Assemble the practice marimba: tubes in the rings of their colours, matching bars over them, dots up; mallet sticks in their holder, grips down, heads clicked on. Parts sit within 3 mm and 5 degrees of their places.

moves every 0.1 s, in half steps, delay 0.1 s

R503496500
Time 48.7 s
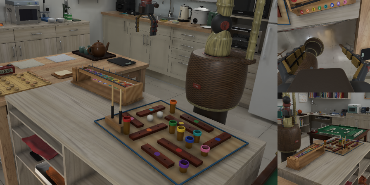C521 R510566666499600500435500576132e599443673

B502500500
B508500500
B516500500
B524501500
B531501500
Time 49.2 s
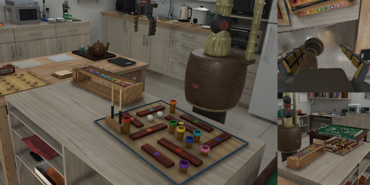C521 R507566664499600499435500576132e596443671

B537501500
B540501500
B541501500
B541501500
B539501500
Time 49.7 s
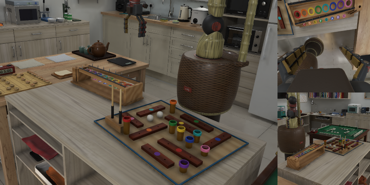C521 R491566650500600500435500576132e582443658

B535501500
B530501500
B524501500
B516500500
B507500500
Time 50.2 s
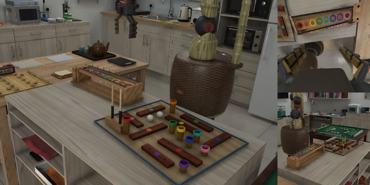C521 R479566639500600500435500576132e570442647

hold
hold
hold
hold
R501500481500496500460
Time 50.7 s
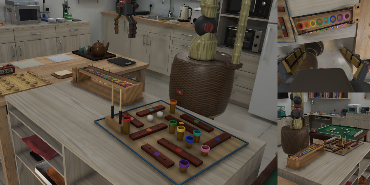C521 R479566639499600499435500576132e568443645

R506502465500492500460
R510506438500486500460
R514510416500482500500
R514514399500478500460
R515514392499476502460
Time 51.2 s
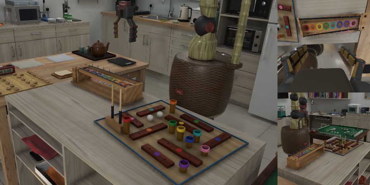C521 R481568624500600500427500568117e567443642

R514514389497476500460
R514514389497476500460
R513516391498474499460
R513516391498474499464
R514516389497474500500
